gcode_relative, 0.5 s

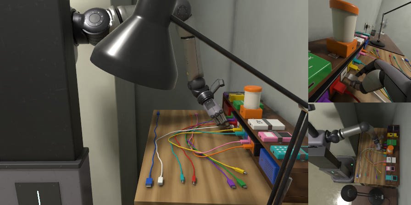R 86 -617 46, -5 -58 -81, -100 9 0, 6, tips 13 26 105, 13 51 106, 5 38 53, -9 36 47. Base. Camera -808 -349 392, 96 1 -28, 0 -100 -1

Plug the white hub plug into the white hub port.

G91 G1 X-2.5 Y-9.9 Z1.7 A0.0 B1.0 C-0.1 S0.0
